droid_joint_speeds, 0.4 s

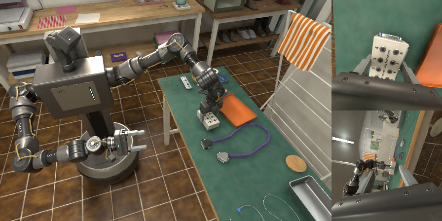R joints 74 -1 -75 90 -13 -8 -41, 510 284 126, 14 99 0, 41 -6 -91, 68. L joints -22 127 0 81 -67 37 103, 422 666 49, 3 0 -100, -11 99 0, 76. Torso joints 483. Camera 1002 245 859, -64 19 -74, 29 96 0

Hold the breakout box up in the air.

[0.00, 0.00, 0.00, 0.00, 0.00, 0.00, 0.00, 0.38, 0.21, 0.13, 0.09, 0.31, 0.10, 0.02, -0.43, 0.40, 0.000]
